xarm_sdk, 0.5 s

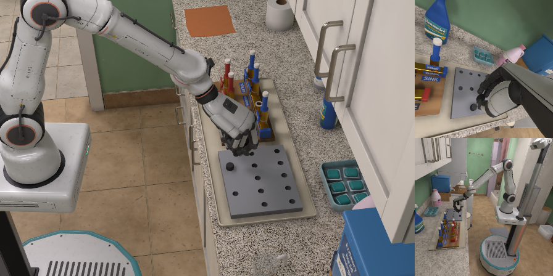R 626 95 110, 0 -1 -100, 94 -35 1, 15, tips 22 49 176, 34 84 178, 9 85 177, -14 58 81, -31 59 73. Camera 586 -1113 1352, -2 71 -71, 100 3 0
arm.set_servo_cartesian([626.3, 94.6, 110.1, 179.7, 0.4, 69.6])
arm.set_gripper_position(91)
arm.move_thumb(21.5, 48.6, 176.2)
arm.move_index(34.0, 83.6, 177.9)
arm.move_middle(9.3, 85.4, 177.4)
arm.move_ring(-14.1, 58.2, 81.1)
arm.move_little(-30.8, 58.6, 73.1)

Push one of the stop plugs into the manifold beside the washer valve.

arm.set_servo_cartesian([622.8, 219.7, 127.3, 180.3, 0.1, 69.7])
arm.set_gripper_position(1)
arm.move_thumb(22.6, 60.9, 172.8)
arm.move_index(32.7, 77.8, 176.2)
arm.move_middle(8.9, 78.6, 174.6)
arm.move_ring(-14.5, 60.5, 79.8)
arm.move_little(-30.2, 58.6, 72.7)
